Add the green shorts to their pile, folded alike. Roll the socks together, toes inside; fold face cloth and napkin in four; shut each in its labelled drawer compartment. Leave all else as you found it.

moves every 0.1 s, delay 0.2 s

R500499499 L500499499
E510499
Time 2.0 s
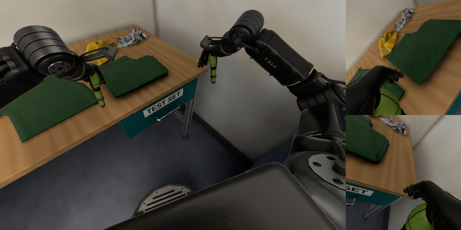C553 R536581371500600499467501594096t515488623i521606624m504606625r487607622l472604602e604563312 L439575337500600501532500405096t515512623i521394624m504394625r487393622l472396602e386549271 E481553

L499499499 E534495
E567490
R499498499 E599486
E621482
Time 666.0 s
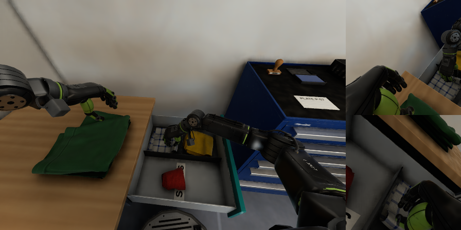C546 R500648343504600499401505511012t515534624i521560625m504561625r487561622l473563610e586588303 L446571330510598518452521415040t515481624i521426625m504426625r487425622l473423609e371547255 E494546

R500506500499500491500t500503499i500498500m500499500r500497500l500497500
R500506500500500491500t501510497i500495498m500497499
R500507499500500493500t500497501i500501500m500500501
R500507499500500496500t501509497i499495498m500497499
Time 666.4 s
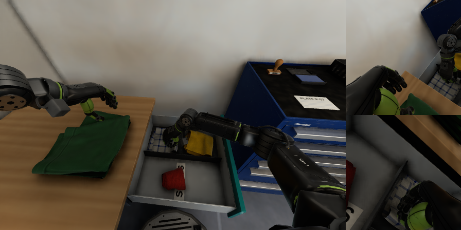C546 R500650343517598498402517511001t516541622i521556624m504558625r487559622l473560610e580587307 L446571330510598518452521415040t515481624i521426625m504426625r487425622l473423609e371547255 E494546

R500507499t500498501i500502501m501500500
R501507499t501509497i500495499m500497499
R501507500t499495502i500503501m500501501
R501508500t500505498i500497499m500498499r500496500l500496500
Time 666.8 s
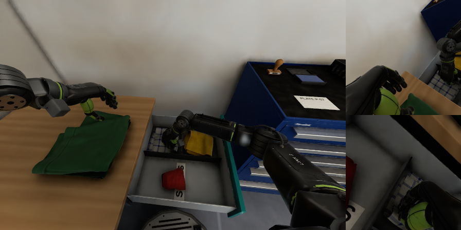C546 R500654343524597498404524511000t516543622i521556624m504557624r487557622l473559609e576587308 L446571330510598518452521415040t515481624i521426625m504426625r487425622l473423609e371547255 E494546

R501508499t500498501i499500500m500501500
R500506499t501508497i500495498m500498499
R500505499t501511496i500493498m500497499
R501504499e499499502
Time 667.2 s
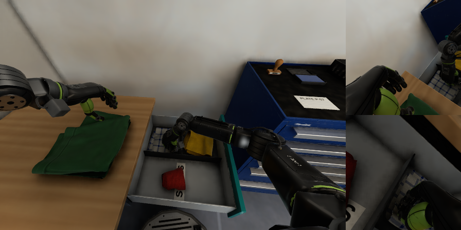C546 R500658343524597498404524510000t516544622i521555624m504556624r487554622l472556610e575589307 L446571330510598518452521415040t515481624i521426625m504426625r487425622l473423609e371547255 E494546

R501502499t501508497r500499500l500499500
Rt501506498i499494498m500499500
R501499500t501503499i499495499r500499500
Rt501502500i499497499m500500501l500499500
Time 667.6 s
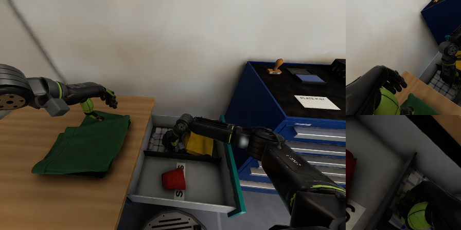C546 R500659343524597498404524511000t515546621i521555625m504554624r487552622l472554610e575589307 L446571330510598518452521415040t515481624i521426625m504426625r487425622l473423609e371547255 E494546

Rt501500500r500499500
Rt500498501i500499500m500501501l500499500
Rt500498501r500499500
Rt500498501
Rt500498501r500499500l500499500
hold
Rr500499500
R500494499l500499500
R499488499
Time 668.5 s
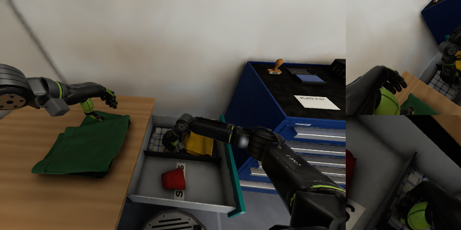C546 R500659343524597498404524511000t515541624i521554625m504555625r487550622l472552610e575589307 L446571330510598518452521415040t515481624i521426625m504426625r487425622l473423609e371547255 E494546

R499481500t500497500i500502500m500502500r500506500l500503500
R500477499t500495500i500504500m500503500r500507500l500507500
R501476499500500502500r500507500
R502478499500501505500t501495500i500505500m500504500r500506500l500507500
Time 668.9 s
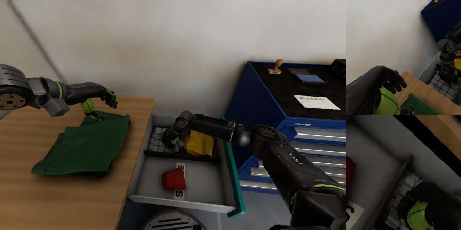C546 R500655343524597498404524511000t515540624i521554625m504555625r487551622l472552610e576587308 L446571330510598518452521415040t515481624i521426625m504426625r487425622l473423609e371547255 E494546

R503479497501502507500l500506500
R503480495502503509500t500495500i500505500m500505500r500505500l500507500
R503479493501503510500r500504500
R504477491501502509500t500495500i500504500m500505500r500505500l500505500
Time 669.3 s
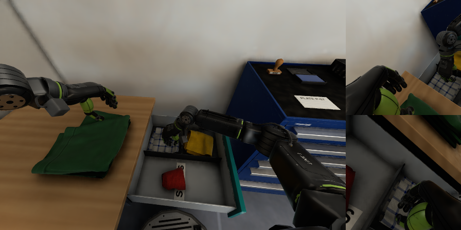C546 R500645343518598498402518512010t515534624i521560625m504559625r487560622l472561609e581584308 L446571330510598518452521415040t515481624i521426625m504426625r487425622l473423609e371547255 E494546

R504476491502502509500
R503476490501502509500t500496500i500504500m500504500r500504500l500504500
R503476490501502509500
R504476490501502508500t500496500i500504500m500503500r500503500l501503500
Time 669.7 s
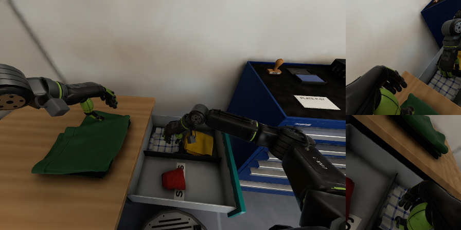C546 R501636340503600501401503516020t515529624i521564625m504565625r487565622l472567610e590584304 L446571330510598518452521415040t515481624i521426625m504426625r487425622l473423609e371547255 E494546

R504478490501502507500r500502500
R503481491501502506500m500502500r500502500l500502500e513493494
R502486493500501504500
R502489496500501503500
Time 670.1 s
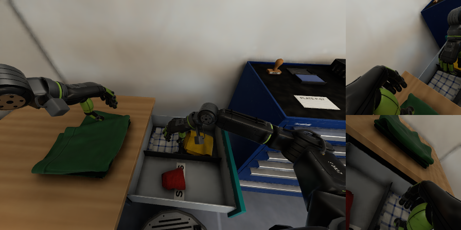C546 R501625335490599503402490520028t515525624i521569625m504568625r487569622l473571610e598582300 L446571330510598518452521415040t515481624i521426625m504426625r487425622l473423609e371547255 E494546

R501494498
hold
hold
hold
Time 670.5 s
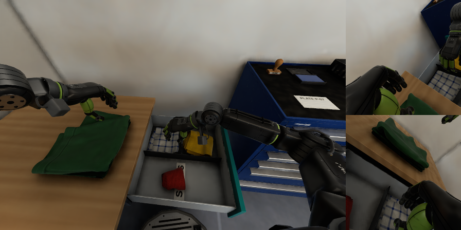C546 R502621334487599503403486521029t515525624i521569625m504569625r487570622l472572610e601580298 L446571330510598518452521415040t515481624i521426625m504426625r487425622l473423609e371547255 E494546

R501497499 L501497499
R501492499e500493500 L501492499e500492500
R501485499e500485500 L500484499e500484500
R500478499e500480500 L500477499e500479500
R500474499e500478501 L501473499e501478502
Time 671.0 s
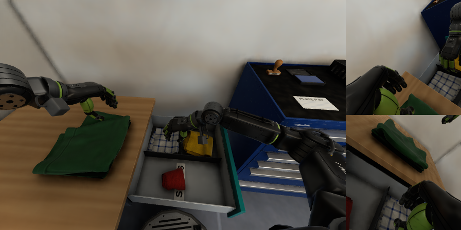C546 R502621333487599503403486521029t515525624i521569625m504569625r487570622l472572610e601580298 L446571330510598518452521415040t515481624i521426625m504426625r487425622l473423609e371547255 E494546

R500475499e500479501 L501476499e501479502
R501480499e500481500 L500480499e500481501
R501480499e500481500 L500480499e500481500
R501481500e500481500 L501480499e500481501
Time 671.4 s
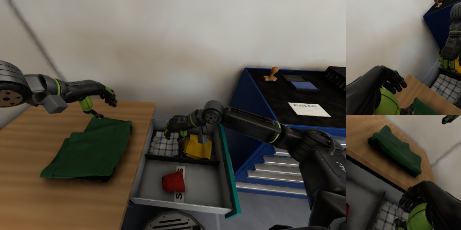C546 R502619333486599503403486521029t515525624i521569625m504569625r487570622l472572610e601581299 L446569330510598518452521415040t515481624i521426625m504426625r487425622l473423609e371547256 E494546

R501480499e500481500 L501480499e500480501
R501481499e500481500 L501481499e500481500
R501483499e500482499 L500482499e500482500
R500488499e499485499 L500488498e500484499
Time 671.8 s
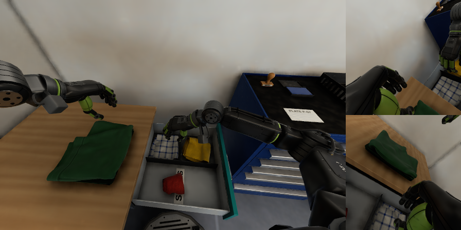C546 R502619333487599503403486521029t515525624i521569625m504569625r487570622l472572610e601581298 L446569330510598518452521415040t515481624i521426625m504426625r487425622l473423609e371547255 E494546

hold
L501499499
R501499499
hold
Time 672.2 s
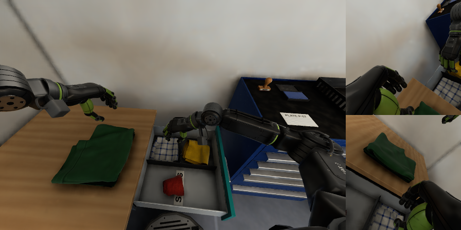C546 R502622333487599503403486521029t515525624i521569625m504569625r487570622l472572610e601581298 L446571330510598518452521415040t515481624i521426625m504426625r487425622l473423609e371547255 E494546

hold
L501498499 B499499502
B493497509
B484492522
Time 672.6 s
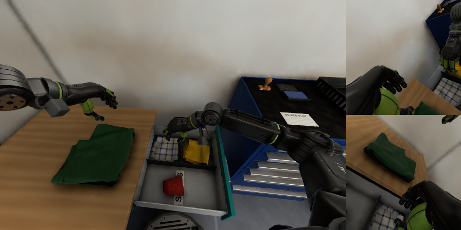C546 R502621333487599503403486521029t515525624i521569625m504569625r487570622l472572610e601580298 L446571330510598518452521415040t515481624i521426625m504426625r487425622l473423609e371547255 E494546

B474486536
B465481549
B458477558
B453474565
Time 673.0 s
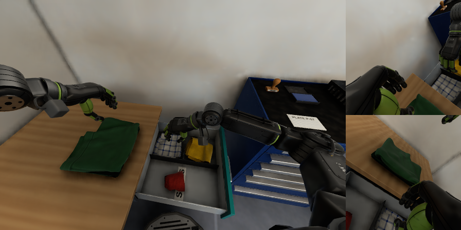C546 R502621332487599502403487521029t515525624i521569625m504569625r487570622l472572610e602580296 L447571329511598518452521415040t515481624i521426625m504426625r487425622l473423609e371547257 E494546

B450472570
B449471572
B450472571
B453474567
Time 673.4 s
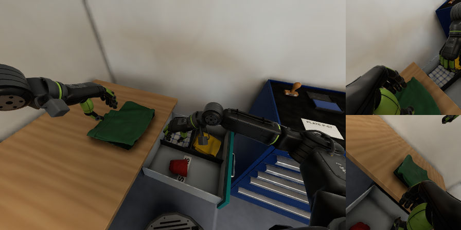C546 R502621333487599503403486521029t515525624i521569625m504569625r487570622l472572610e602580298 L446571330510598518452521415040t515481624i521426625m504426625r487425622l473423609e370547262 E494546

B457476561
B464480551
B472485540
B481490527
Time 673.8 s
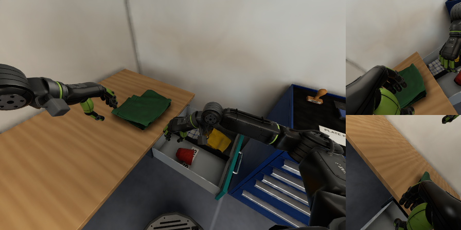C545 R502621334487599503403486521029t515525624i521569625m504569625r487570622l472572610e601581299 L446571330510598518452521415040t515481624i521426625m504426625r487425622l473423609e370547261 E494546

B490495513
hold
hold
hold
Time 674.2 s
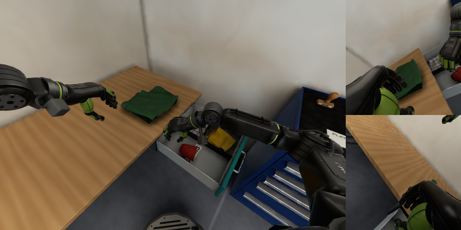C545 R501621334486599503403486521029t515525624i521569625m504569625r487570622l472572610e600581299 L446571330510598519452521415040t515481624i521426625m504426625r487425622l473423609e370547256 E494546

hold
hold
hold
hold
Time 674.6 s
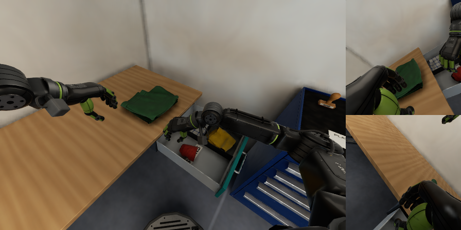C546 R502621333487599503403486521029t515525624i521569625m504569625r487570622l472572610e601580298 L446571330510598518452521415040t515481624i521426625m504426625r487425622l473423609e371547255 E494546

hold
hold
R508499498501503501500
R517499496501507502500t500503500i500499500r500499500l500499500
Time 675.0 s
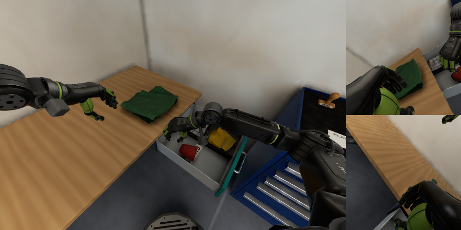C546 R502621333487599503403486521029t515525624i521569625m504569625r487570622l472572610e601580298 L446571330510598518452521415040t515481624i521426625m504426625r487425622l473423609e371547255 E494546

R527501495502510502500t500500501i500501500m500501500
R533502494502513503500t501506499i500498500m500499500l500498500
R535502494502514504500t500500501i500499500m500498500r500499500
R534503494503514504500t501506499i500498500m500499500r500499500l500498500
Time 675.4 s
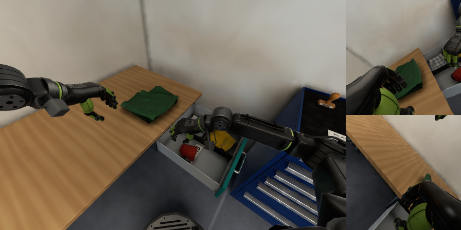C546 R510622332485599507407483532028t515526624i521569625m504570625r487569622l472571610e607580292 L446571330510598518452521415040t515481624i521426625m504426625r487425622l473423609e371547255 E494546

R532504493503514503500t500499500m500498500r500499500
R532504492502515503500t500505499i500498500m500499500r500498500
R531504491502515504500t499498500m500498500
R530505490503514504500t500504499m499500500r500498500l500499500
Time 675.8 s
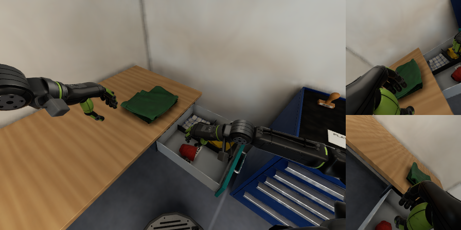C546 R524623330481597514417476551023t515529624i521567625m504568625r487568622l472569610e620577278 L446571330510598518452521415040t515481624i521426625m504426625r487425622l473423609e370547255 E494546

R529505488503514503500t500498501m500498501
R528505487502514503500t500504499i500498500m500499500r500499500l501498500
R526505486502514503500t500498501i500499500m500498500
R525506484503514503500t500506498i500497499m500498499r500498500l500498500
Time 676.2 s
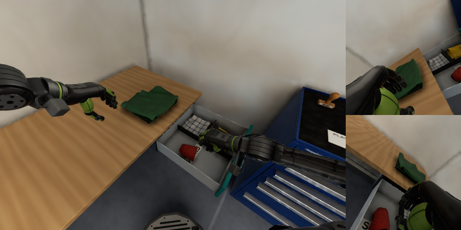C545 R538625326480595522432470567020t515530624i521565625m504566625r487566622l472568610e628571264 L446571330510598518452521415040t515481624i521426625m504426625r487425622l473423609e370547255 E494546

R524506482503511503500t500499501i500499500m500498500
R523506482503507502500t501506499i500497500
R522506481504505502500t500498501i500502501m500500501r500499500l500498500
R523507480504504502500t501510497i500496499m500497499r500499500
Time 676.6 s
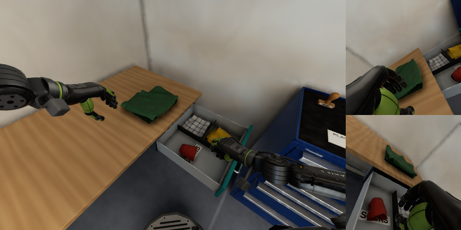C545 R548628321480594529446465577015t515533623i521563624m504564625r487564622l472566610e632563253 L446571330510598518452521415040t515481624i521426625m504426625r487425622l473423609e370547255 E494546

R524507480503504502500t500499500i500499500m500499500r500498500l500498500
R526508479503505502500t500507498i500495499m500497499
R527510477504505502500t499497501i500502500m500500501r500498500l500498500
R528511476505506503500t500507498i500497499m500498499
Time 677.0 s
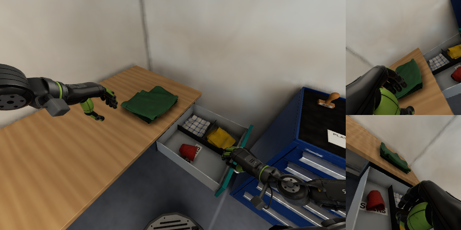C545 R558631312480591535453459578008t516538622i521561624m504562625r487563622l472564610e633548254 L446571330510598518452521415040t515481624i521426625m504426625r487425622l473423609e370547255 E494546

R527512476505506503500t500497501i500501501m501500500r500497500l501497500
R525516477505507503500t501506498i500496499m500498499
R523521480506508503500t499496502i500499501m500497501l500498500
R514527486507507503500t500497501i500501500m500501500r500499500
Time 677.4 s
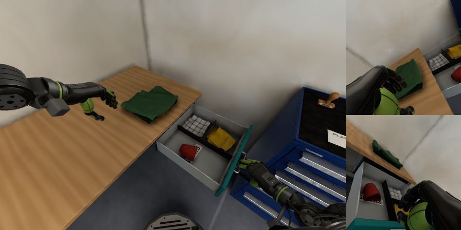C545 R570636303480588543462452579005t516540622i521559624m504561624r487560622l472562610e633544255 L446571330510598518452521415040t515481624i521426625m504426625r487425622l473423609e370547255 E494546

R505533492507504503500t500505498i500497499m500499499
R501536495506502502500t500500501i500499500m500499500
R500537497506501502500t501510496i500494498m500495499
R499534498505500502500t502518492i499490496m500493498
